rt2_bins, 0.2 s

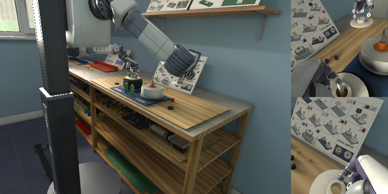R 578 -199 929, -11 42 -90, 97 26 0, 19, tips 15 23 124, 15 70 125, 7 43 68, -10 40 60, -20 39 55. L 433 116 915, -21 -38 -90, -87 50 0, 20, tips 14 -23 124, 15 -71 125, 6 -44 65, -10 -42 58, -22 -41 53. Base. Camera -333 -915 1208, 62 71 -33, 77 -64 5

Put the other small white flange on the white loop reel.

0 104 145 150 128 128 128 244 128 130 127 128 125 127 128 128 127 128 128 127 127 127 127 128 128 128 128 128 128 243 128 128 128 128 128 128 128 128 128 128 128 128 128 128 128 128 128 128
